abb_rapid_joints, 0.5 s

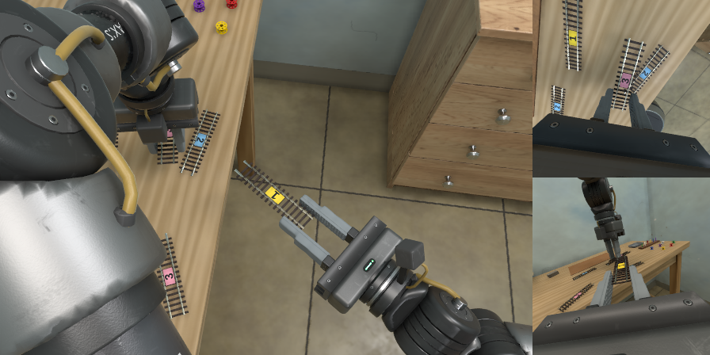R joints 49 -15 -93 85 25 -31 -139, 439 351 873, 50 87 0, 87 -50 0, 29. L joints -49 138 7 85 -40 34 -38, 520 558 841, -1 0 -100, 28 -96 0, 29. Torso joints 600. Camera 215 351 1445, 42 8 -90, 21 -98 1
T_ROB_R: MoveAbsJ [48.5,-14.7,-92.8,84.9,25.2,-31.0,-139.4], vmax, fine, tool0;
T_ROB_R: g_MoveTo 29.3;
T_ROB_L: MoveAbsJ [-49.2,137.9,7.5,84.7,-39.8,33.6,-37.7], vmax, fine, tool0;
T_ROB_L: g_MoveTo 28.8;
Set_torso [600.3];

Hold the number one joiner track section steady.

T_ROB_R: MoveAbsJ [48.5,-14.7,-92.8,84.9,25.3,-31.0,-139.5], vmax, fine, tool0;
T_ROB_R: g_MoveTo 15.5;
T_ROB_L: MoveAbsJ [-55.2,137.6,3.0,79.2,-31.2,34.4,-57.7], vmax, fine, tool0;
T_ROB_L: g_MoveTo 15.6;
